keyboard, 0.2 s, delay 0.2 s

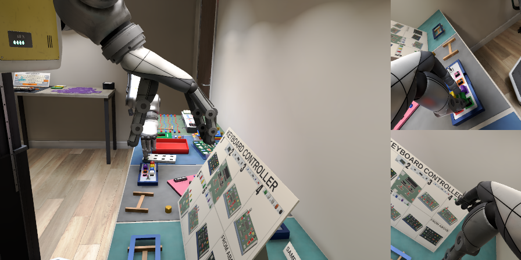R -35 137 424, 5 100 1, 98 -5 19, 104, tips 9 -10 133, 25 112 135, 7 113 135, -11 113 131. L -180 417 1010, 1 100 -5, -14 5 99, 3, tips 16 -37 135, 17 -63 136, 7 -48 73, -11 -45 65. Base. Camera 480, 2 28 96, 100 -6 0

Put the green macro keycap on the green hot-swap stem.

L> f4 x3
